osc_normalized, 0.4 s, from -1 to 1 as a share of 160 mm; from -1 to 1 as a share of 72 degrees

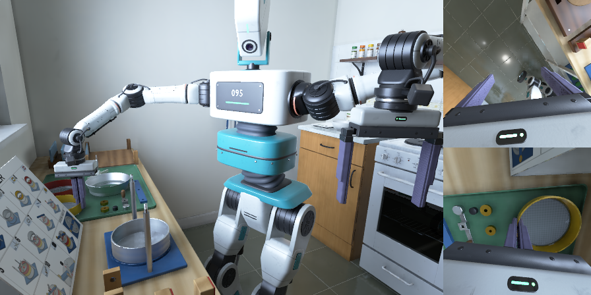R 526 -429 32, 0 0 -100, 84 -55 0, 3. L 270 470 274, 0 0 -100, 64 -77 0, 128. Base. Camera 812 584 484, -69 -68 -24, -70 71 1

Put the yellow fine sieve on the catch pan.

[-0.050, 0.038, 0.334, 0.001, 0.000, 0.006, 0.99, 0.000, 0.000, 0.000, 0.000, 0.000, 0.000, -1.00, 0.000, 0.000, 0.000]
